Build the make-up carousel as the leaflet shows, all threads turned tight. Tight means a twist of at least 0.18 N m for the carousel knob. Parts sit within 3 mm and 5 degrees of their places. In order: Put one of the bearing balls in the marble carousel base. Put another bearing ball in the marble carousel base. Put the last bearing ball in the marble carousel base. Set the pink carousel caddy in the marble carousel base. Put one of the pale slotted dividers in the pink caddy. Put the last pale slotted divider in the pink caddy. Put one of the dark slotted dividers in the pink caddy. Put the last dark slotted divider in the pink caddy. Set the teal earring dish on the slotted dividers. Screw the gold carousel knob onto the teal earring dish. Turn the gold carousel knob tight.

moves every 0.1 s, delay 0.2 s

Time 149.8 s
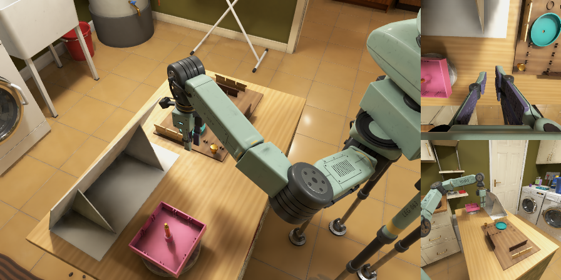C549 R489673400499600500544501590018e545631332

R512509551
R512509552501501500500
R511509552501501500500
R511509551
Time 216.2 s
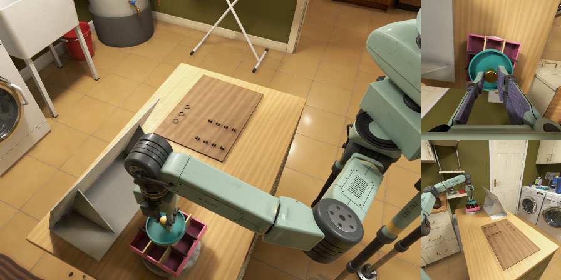C549 R475674337500600500586500449025e558640315

R500501501500553500500
R500501501500550500500
R500501501500542500500
R500501501500530500500
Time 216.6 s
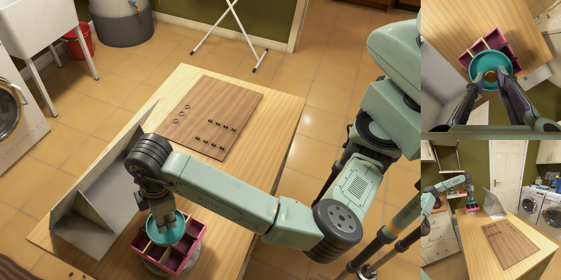C549 R475674337500600500525500403025e558640315

R500501501500516500500
hold
hold
R500501501500500500510
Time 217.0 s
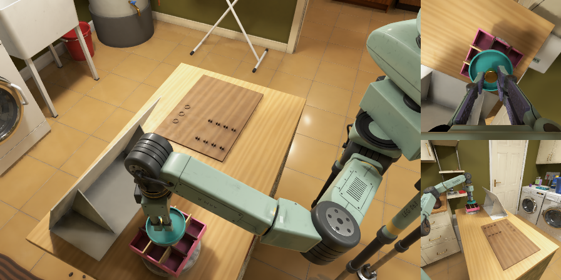C549 R475674337500600500497500400025e558641315

R500501501500500500508
hold
hold
R500500499500498500500
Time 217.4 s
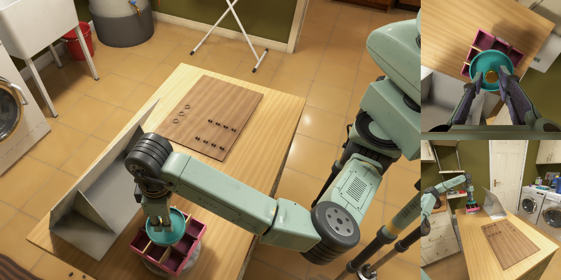C549 R475674338500600500496500400033e558641315

R500500499500489500500
R500500500500477500500
R500500500500464500500
R500500500500453500500e504491501
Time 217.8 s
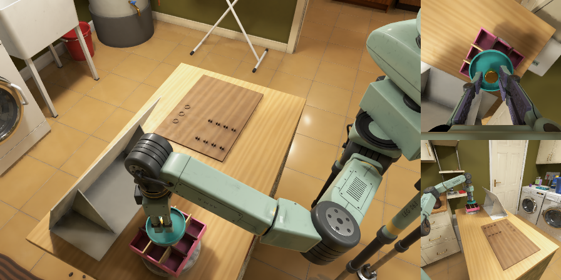C549 R475674338500600500514500401033e558641315

R500500500500449500500
R500499500500449500500
R500500500500448501500
R500500499500448501500
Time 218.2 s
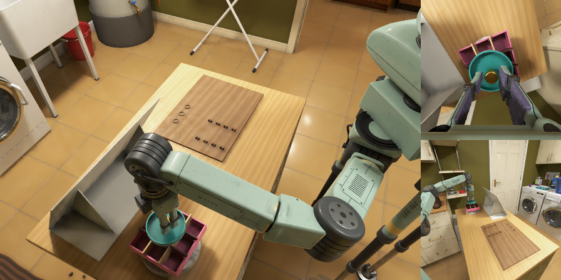C549 R475674338500600500577500437033e559637316

R500500500501449500500
R500500500501448500500
R500499500500449500500
R500499500500449500500
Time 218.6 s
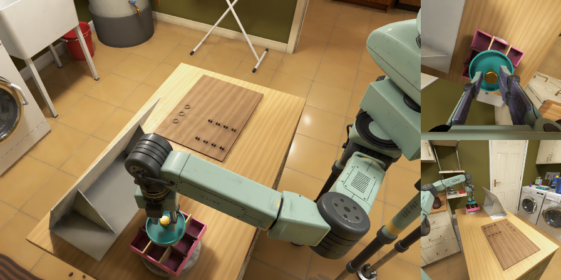C549 R475674338500600500599500510033e560634316

R500500501500449500500
R500500500500448500500
R500500500500449500500e502495502
R500500500500447500500e501499500
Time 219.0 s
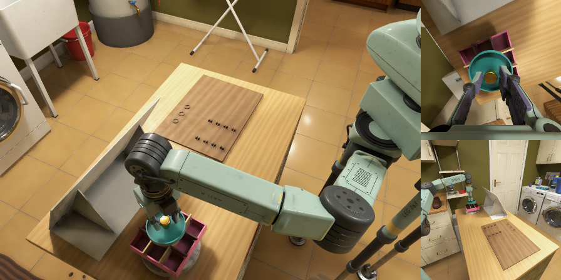C549 R475674338500600500564500577033e562630317

R500500500500447500500
R500500500500447500500e501499500
R500499500500448500500e500502499
R500500500500448500500
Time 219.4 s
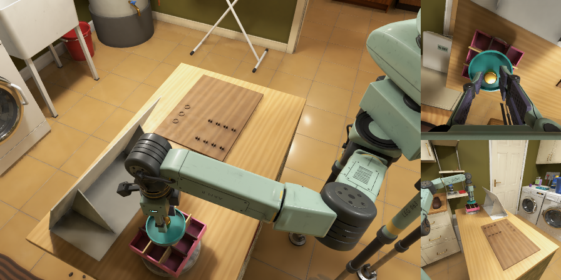C549 R475674338500600500500500600033e562629318

R500500500500448500500e500502499
R500500500500448500500
R500500500500448500500
R500500500500448500500e500502499
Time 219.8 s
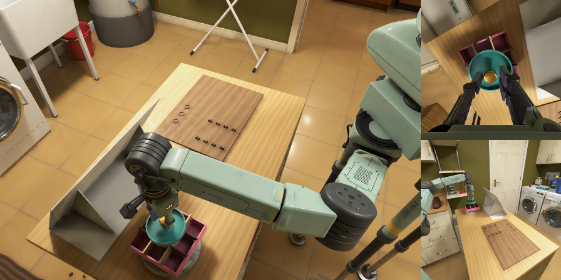C549 R475674338500600500422500562033e562629318

R500499500500449500500
R500501500500450500500e501500500
R500500501500460500500e499504499
R500500500500470500500e499506498
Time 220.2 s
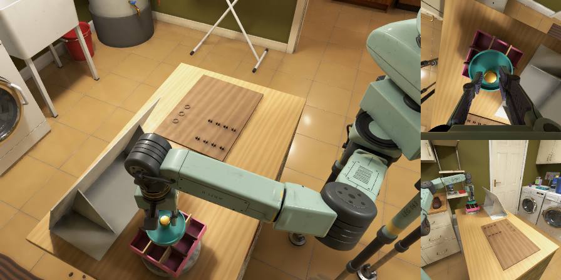C549 R475674338500600500401500490033e562628318

R500500500500484500500
R500500500500495500500
hold
R500500499500500500481
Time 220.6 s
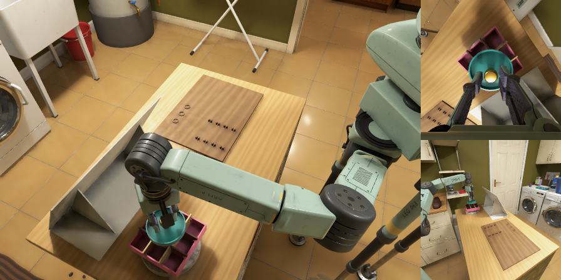C549 R475674338500600500407500462033e562630318

hold
R500500500
hold
hold
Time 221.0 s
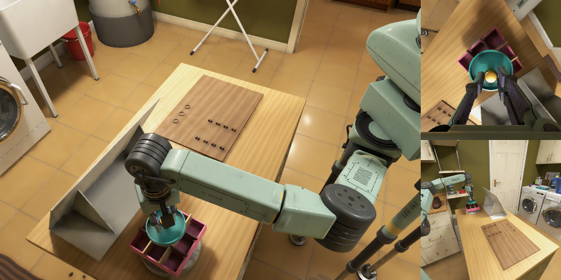C549 R475674338500600500407500462026e562630317

hold
R500500500500502500500
R500500500500511500500
R500500500500523500500
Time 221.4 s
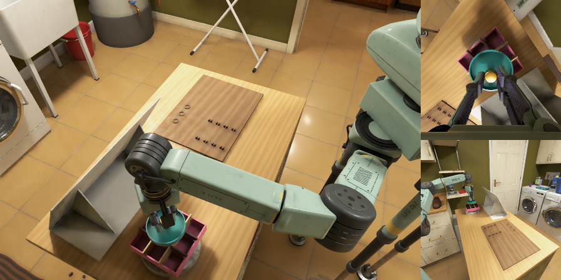C549 R475674338500600500407500463025e562630317

R499500500500536500500
R499500500500547500500
R499500500500552500500
R499500500500551500500
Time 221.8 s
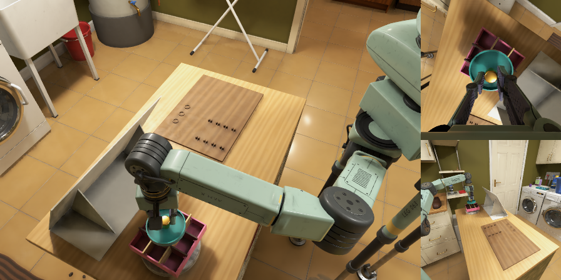C549 R475674338500600500401500515025e561632317

R499500500500553500500
R499500500500552500500
R499500500500552500500
R498500501500553500500
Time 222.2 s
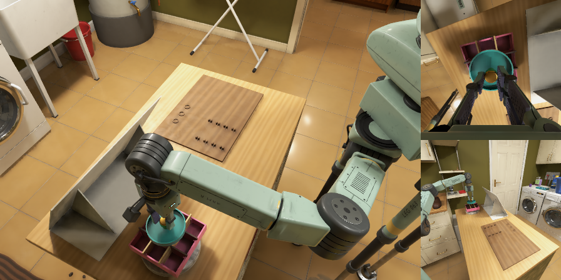C549 R476674338500600500440500580025e560636316

R498500501500552500500
R498500501500552501500
R498500501500552501500
R498500501500552500500e500498501
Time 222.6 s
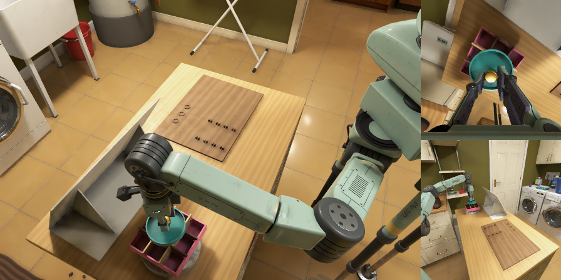C549 R476674337500600500516500599025e559639315

R499500501501553500500
R499500502501553501500
R499500502501552501500
R499500502500552500500e500498501
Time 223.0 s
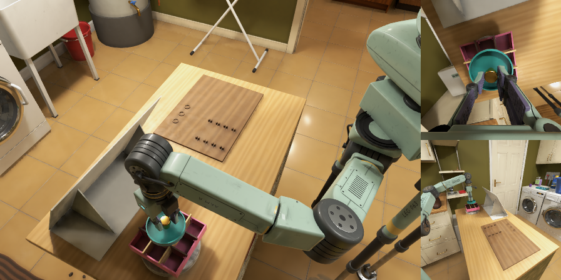C549 R475674337500600500582500557025e559640315

R499500502500554500500e502495501
R499500502501553500500
R499500502501552500500
R500500502500553500500e499502500
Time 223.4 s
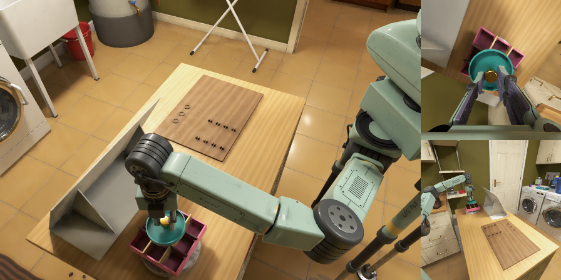C549 R475674337500600500598500483025e558640315

R500500502500553500500e502494501
R500500502500553500500
R500500502500553500500
R500500501500551499500
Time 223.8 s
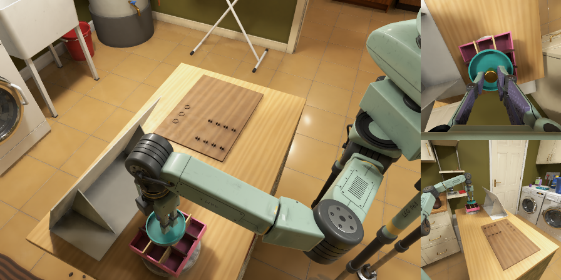C549 R475674337499600499557500418025e559639315

R500500501500542499500
R500500501500530500500
R500500501500516500500
hold
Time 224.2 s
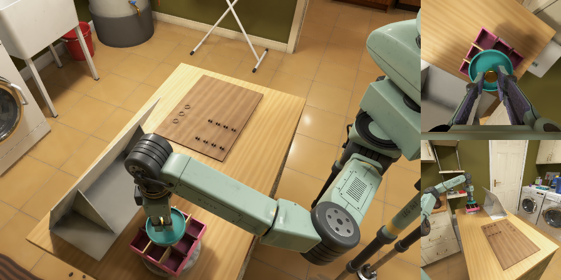C549 R475674337500600500497500400025e558642315

hold
R500500501500500500510
R500500501500500500508
hold
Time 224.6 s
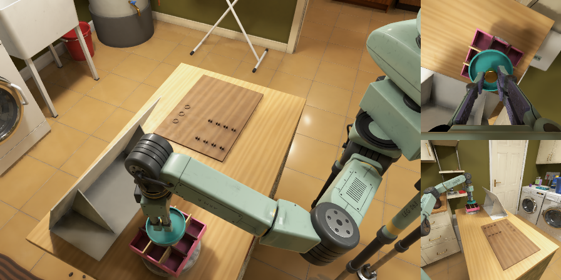C549 R475674338500600500493500400025e558642315

hold
R500500499500498500500
R500500499500489500500
R500500500500477500500
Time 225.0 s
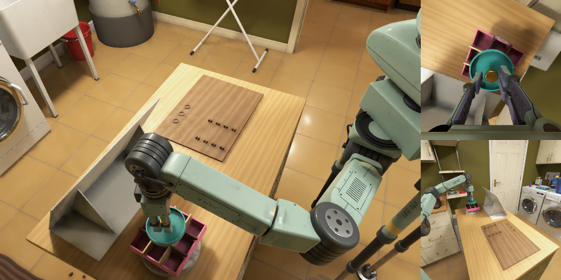C549 R475674338500600500494500400033e558642315

R500500500500463500500
R500500500500453500500
R500500500500449500500
R500500500500448500500
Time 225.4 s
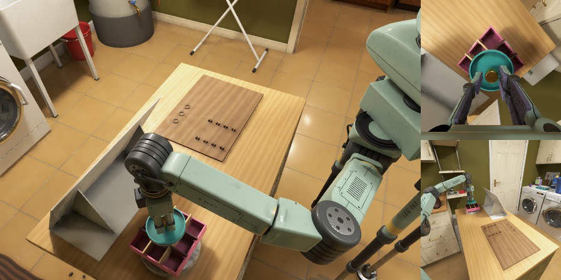C549 R475674338500600500544500410033e558640315

R500500499500449500500
R500500499501447500500
R500500500501447500500
R501500500500447500500
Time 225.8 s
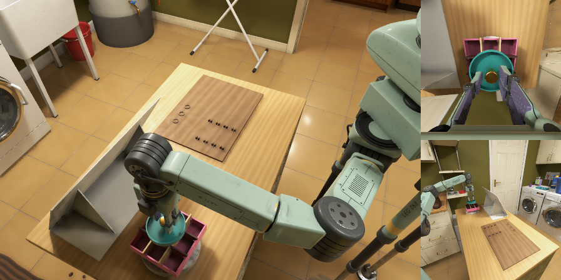C549 R475674338500600500591500458033e559638316

R500500500500448500500e505488502
R500500500500448500500
R500499500500448500500
R500500500500448500500
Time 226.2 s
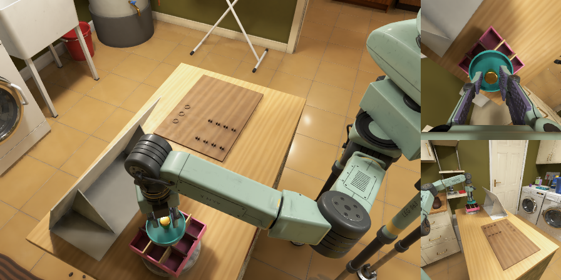C549 R475674338500600500589500546033e561632316

R500500500500447500500
R500500501500447500500e502497501
R500500500500448500500e500501500
R500500500500448500500
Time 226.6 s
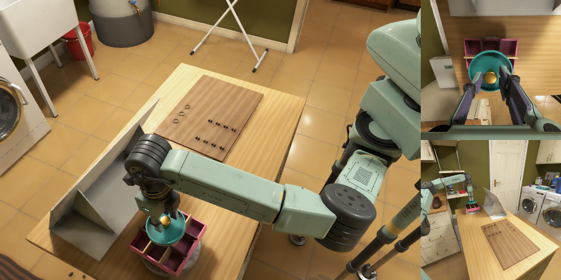C549 R475674338500600500539500592033e562629317

R500500500500447500500e500499500
R500499500500448500500e499503499
R500500500500448500500
R500500500500448500500e500502499
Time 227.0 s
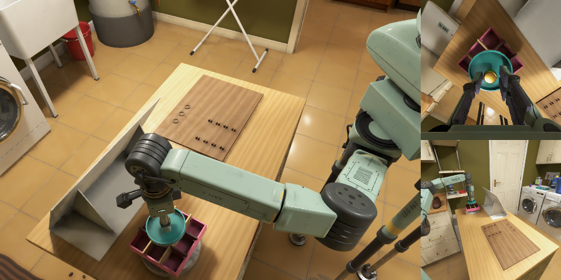C549 R475674338500600500453500588033e562629318

R500500500500448500500
R500501500500448500500
R500500500500448500500e499502499
R500499500500449500500
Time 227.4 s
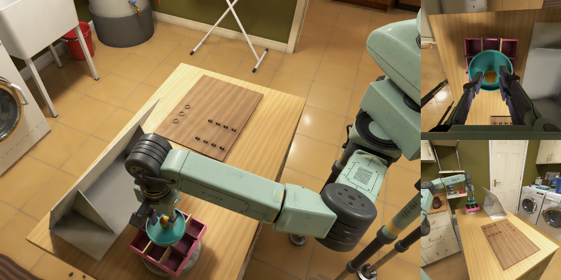C549 R475674338500600500404500528033e562628318

R500500500500458500500
R500500500500471500500
R500500500500485500500
R500500500500495500500
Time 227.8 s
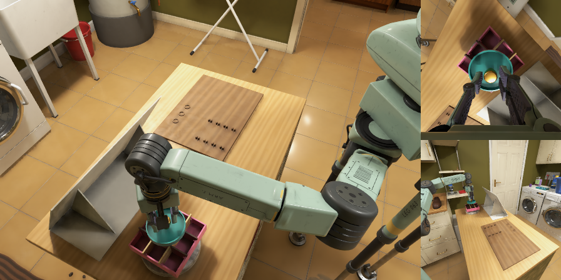C549 R475674338500600500406500467033e562627318

hold
R500500500500500500480
hold
hold
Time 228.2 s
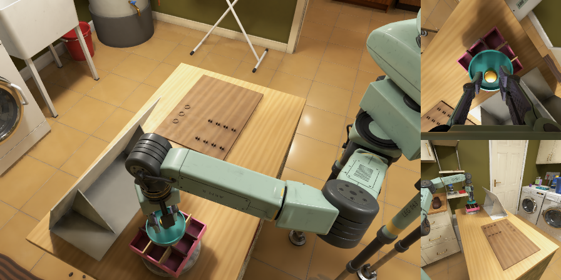C549 R475674338500600500407500462033e562627318

hold
hold
hold
hold
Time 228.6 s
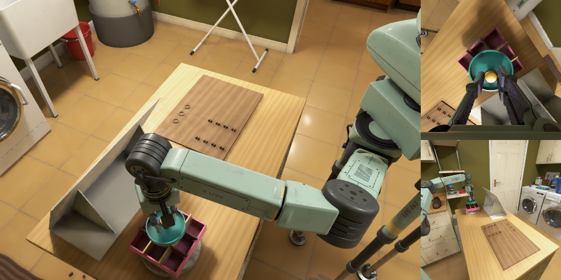C549 R475674338500600500407500462026e562627318

hold
R500500500500502500500
R500500500500511500500e499506498
R500500500500523500500
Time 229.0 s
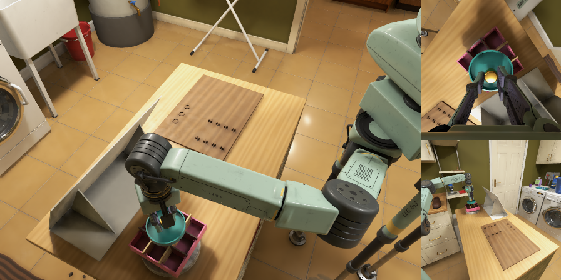C549 R475674338500600500407500463025e562627318

R499500500500536500500
R499500500500547500500
R499500500500551500500
R499500500500553500500
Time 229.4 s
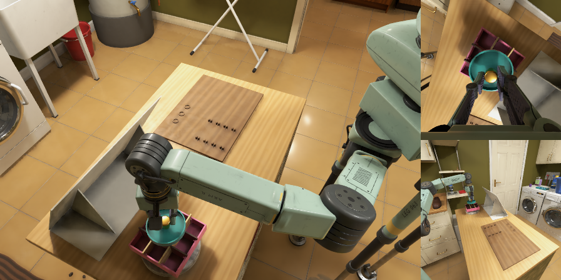C549 R475674338500600500401500513025e561631317

R499500500500553500500
R499500500500552500500
R499500500500552500500
R498500501500553500500
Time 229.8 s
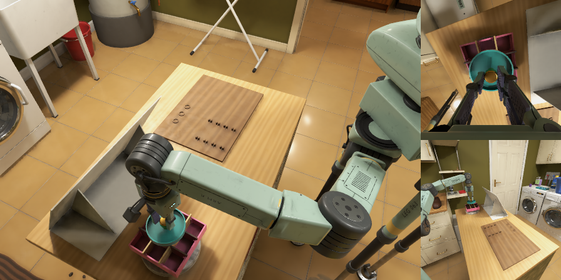C549 R476674338500600500440500580025e560635316

R498500501500553500500
R498500501500553500500
R498500501500553501500
R499500501501553501500
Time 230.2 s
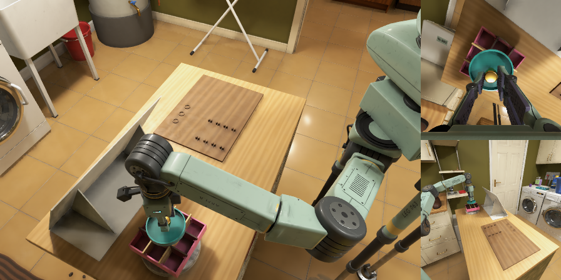C549 R476674337501600500516500599025e559638315

R499500501501553500500
R499500502500552500500e500497501
R499500502500553500500
R499500502501552500500
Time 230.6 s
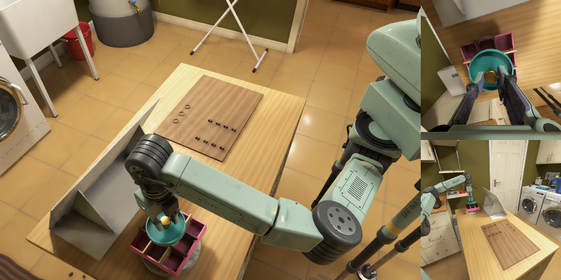C549 R475674337500600499576500566025e558640315

R499500502501554500500
R499500502501553500500e502495501
R499500502500553500500
R500500502500553500500
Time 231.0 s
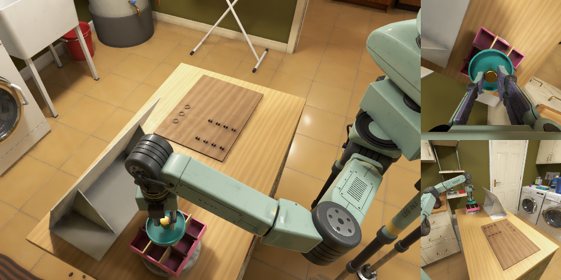C549 R475674337500600500599500483025e559639315

R500500502500554500500
R500500502500553500500e499496501
R500500502500553499500e501493502
R500500501500551499500
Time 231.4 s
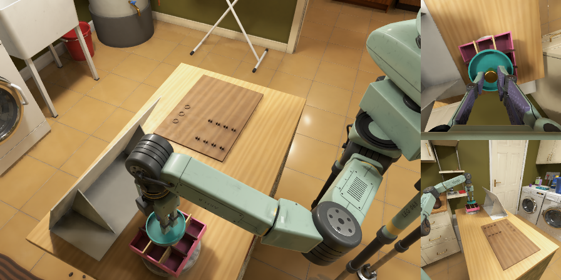C549 R475674337500600500564500424025e558641315

R500500501500541500500
R500500501500530500500
R500500501500517500500
hold
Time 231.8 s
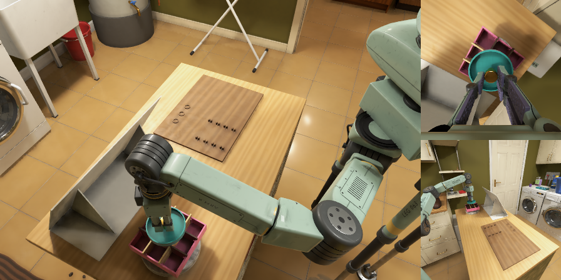C549 R475674337500600500498500400025e558640315

hold
R500500501500500500510
R500500501500500500508
hold
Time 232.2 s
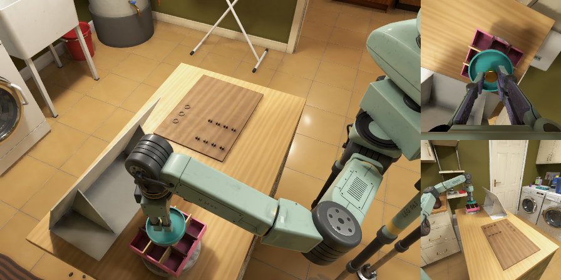C549 R475674338500600500492500400026e558640315

hold
R500500499500498500500
R500500499500489500500
R500500500500477500500
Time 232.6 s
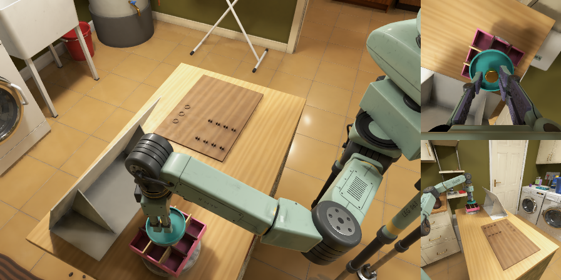C549 R475674338500600500493500400034e558640315

R500500500500463500500
R501500500500453500500
R501500500500448500500
R500500500500449500500
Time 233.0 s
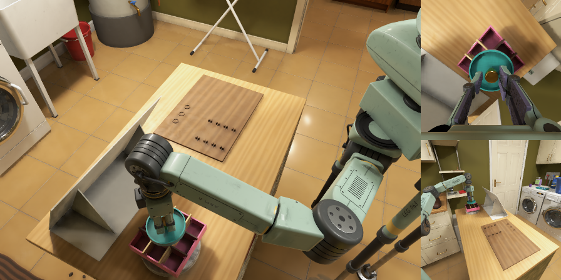C549 R475674338500600500544500410033e559639315

R499500500501447500500
R500500500500447500500
R500499500500447500500
R500500500500448500500e504488503
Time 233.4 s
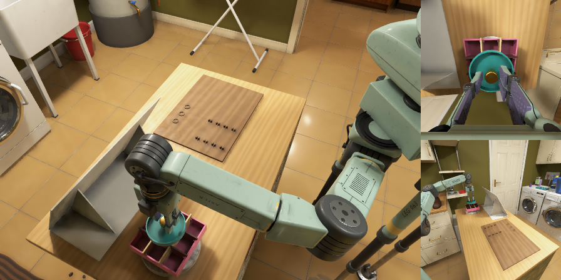C549 R475674338500600500595500468033e560635316

R500500500500449500500
R500500500500448500500
R500500500500447501500
R500500500500447501500
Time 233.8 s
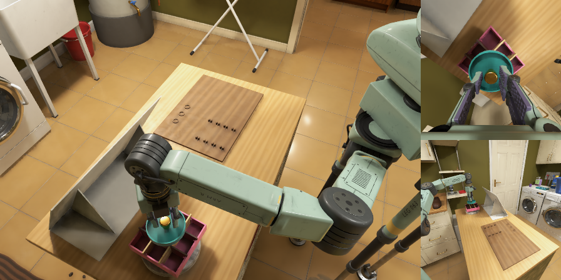C549 R475674338500600500590500545033e561631317

R500499500500447500500e500500500
R500499500501447500500
R500501500501448500500e500502499
R500500500500448500500e499503499
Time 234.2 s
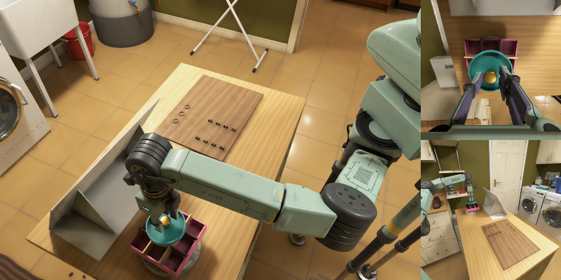C549 R475674338500600500529500596034e562629318

R500500500500449500500
R500500500500448500500e500499501
R500500500500447500500e499502500
R500500500500449500500
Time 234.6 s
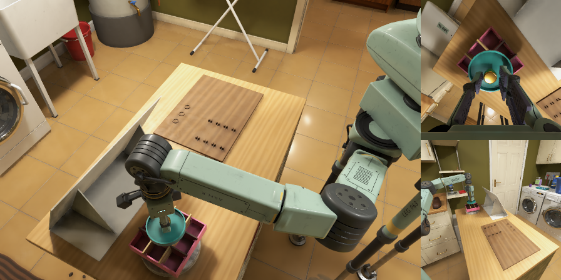C549 R475674338500600500452500588034e562629317

R500500500500449500500e500499500
R500500500500447500500e499503499
R500500500500447500500
R500500500500450500500e499502499
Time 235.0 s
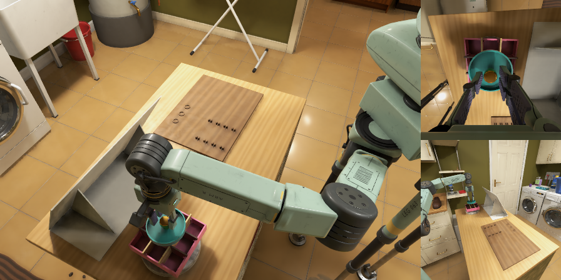C549 R475674338500600500404500527033e562629317

R500500501500459500500
R500501500501471500500
R500500500500484500500
hold
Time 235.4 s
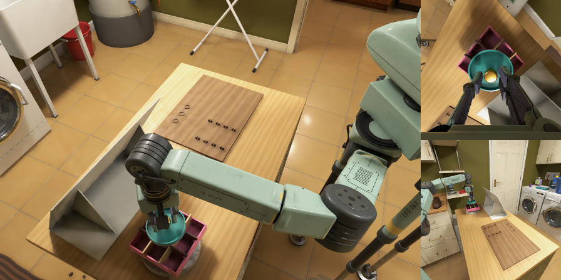C549 R475674338500600500406500467033e562629317

hold
R500500500500500500480
hold
hold
hold
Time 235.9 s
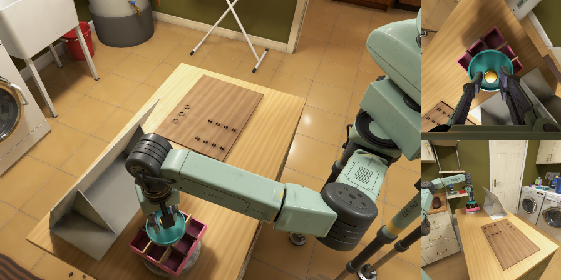C549 R475674338500600500407500462032e562629318

hold
hold
hold
hold
